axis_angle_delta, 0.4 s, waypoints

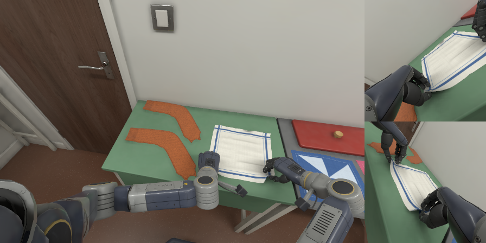R 458 -272 821, 20 16 -97, 76 59 26, 13, tips 15 33 124, 22 63 127, 4 60 125, -14 63 123, -30 65 111. L 445 -42 822, 27 -1 -96, -96 5 -27, 11, tips 15 -34 125, 22 -58 127, 4 -61 127, -14 -63 123, -30 -66 111. Base. Camera 110 14 1455, 65 13 -75, 19 -98 0

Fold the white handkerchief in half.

right position: -1.5 -1.0 3.9; rotation: 0.09 -0.13 0.99 0.1; gripper: 4.6; thumb: 0.0 -1.7 0.0; index: -0.1 1.4 -0.2; middle: 0.0 1.7 0.0; ring: 0.1 1.4 -0.1; little: 0.2 1.4 -0.2
left position: -1.8 0.0 4.0; rotation: -0.98 0.16 0.10 0.1; gripper: 4.7; thumb: 0.0 1.7 0.0; index: -0.1 -1.9 -0.1; middle: 0.0 -1.6 -0.1; ring: 0.1 -1.4 -0.2; little: 0.2 -1.3 -0.2
base: 0.0 0.0 0.0
